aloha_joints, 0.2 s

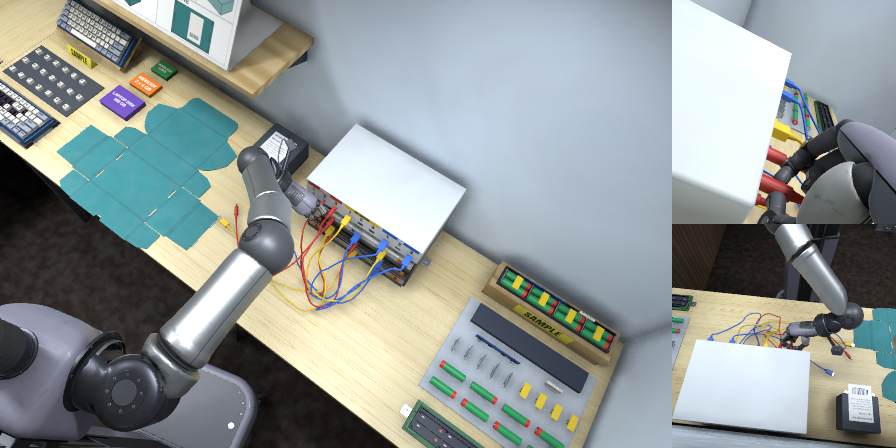R joints 101 22 50 71 77 101 -10, 572 -250 176, 28 -36 -89, -46 -86 20, 1, tips 13 27 90, 16 43 92, 6 38 52, -9 37 46. Torso joints 834. Base. Camera 81 -424 1130, 44 12 -89, 36 -93 5
[1.759, 0.379, 0.879, 1.232, 1.337, 1.771, -0.181, 0.01, 0.013, 0.027, 0.090, 0.016, 0.043, 0.092, 0.006, 0.038, 0.052, -0.009, 0.037, 0.046, 0.834, 0.000, 0.000, 0.000]

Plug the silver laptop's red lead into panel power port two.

[1.770, 0.393, 0.859, 1.304, 1.274, 1.745, -0.034, 0.00, 0.019, 0.054, 0.072, 0.023, 0.020, 0.069, 0.006, 0.038, 0.053, -0.009, 0.036, 0.047, 0.835, 0.000, 0.000, 0.001]
